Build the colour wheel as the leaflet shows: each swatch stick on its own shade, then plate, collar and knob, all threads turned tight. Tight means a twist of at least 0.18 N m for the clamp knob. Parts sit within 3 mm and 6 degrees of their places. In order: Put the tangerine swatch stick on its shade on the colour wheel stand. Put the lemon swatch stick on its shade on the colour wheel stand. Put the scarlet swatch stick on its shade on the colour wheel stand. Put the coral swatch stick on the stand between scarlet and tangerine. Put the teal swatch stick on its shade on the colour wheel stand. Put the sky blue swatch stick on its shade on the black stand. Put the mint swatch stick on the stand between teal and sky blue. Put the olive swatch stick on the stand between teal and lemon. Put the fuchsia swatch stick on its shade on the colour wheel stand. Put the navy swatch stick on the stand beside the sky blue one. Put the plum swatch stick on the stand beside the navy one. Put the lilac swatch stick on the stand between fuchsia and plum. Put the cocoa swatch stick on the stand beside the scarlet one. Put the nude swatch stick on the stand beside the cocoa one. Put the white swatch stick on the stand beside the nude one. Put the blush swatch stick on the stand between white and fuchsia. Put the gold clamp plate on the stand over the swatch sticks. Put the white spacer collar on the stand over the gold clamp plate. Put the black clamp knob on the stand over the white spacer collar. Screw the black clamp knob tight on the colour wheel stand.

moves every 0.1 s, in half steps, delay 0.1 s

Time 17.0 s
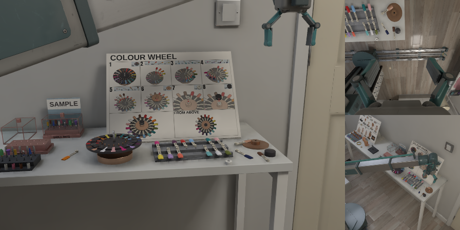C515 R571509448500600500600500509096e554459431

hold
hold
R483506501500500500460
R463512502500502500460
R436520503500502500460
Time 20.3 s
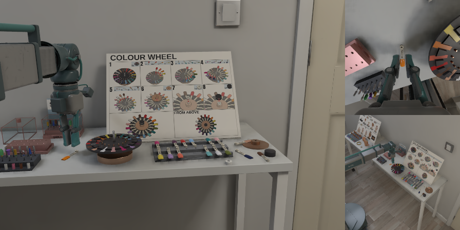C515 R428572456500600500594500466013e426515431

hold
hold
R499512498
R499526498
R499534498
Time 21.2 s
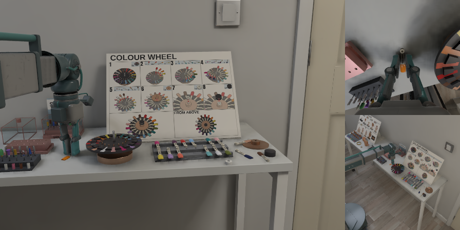C515 R428578456500600500594500466013e425520431

hold
R500504500500502500494
hold
hold
R500504500500500500500
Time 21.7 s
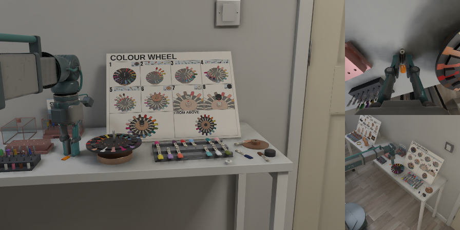C515 R428579456500600500594500466012e425520431

R501502502
R501502502500500500497
hold
hold
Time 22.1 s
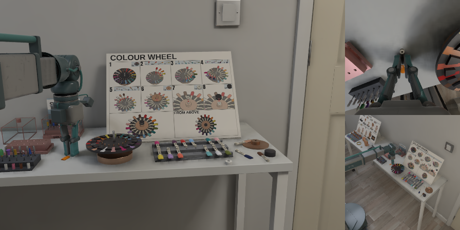C515 R428579456500600500594500466006e425520431

R500492500
R501478502500506500500
R503460500498526501500
R506446501497552503500
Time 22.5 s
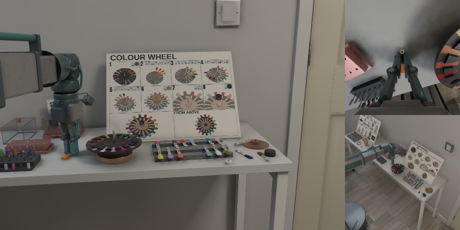C515 R428577456500600500593500464006e426520431

R513440500495580504500
R521440501495602504500
R530448502495614504500
R537456504495620504500
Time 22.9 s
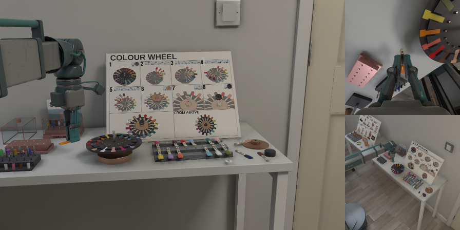C515 R431566456497600499562501421006e429510432

R542466504497622505500
R548472505498622507500
R553478505499622508500
R559484506501620507500
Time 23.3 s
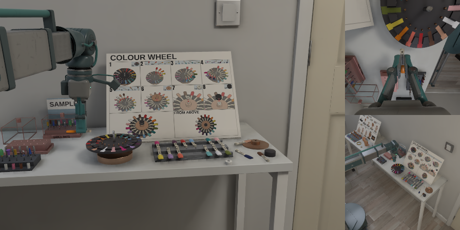C515 R437561457494600500507500400006e435506432

R561494505502608506500
R558504504501592504500
R544516503501564504500
R525524503501538502500
